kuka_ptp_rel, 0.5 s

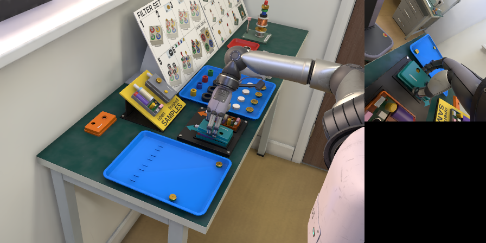R joints 134 106 43 93 -62 -82 -93, 349 -404 50, 9 1 -100, 18 98 3, 46, tips 12 9 105, 20 68 106, 6 68 105, -9 36 47. Torso joints 728. Base. Camera 259 443 697, 17 -78 -60, -96 -26 6

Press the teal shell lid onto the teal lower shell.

PTP_REL {A1 -0.09, A2 -5.00, A3 -4.62, A4 -3.65, A5 4.05, A6 0.59, A7 -0.10}
GRIP(31.3)
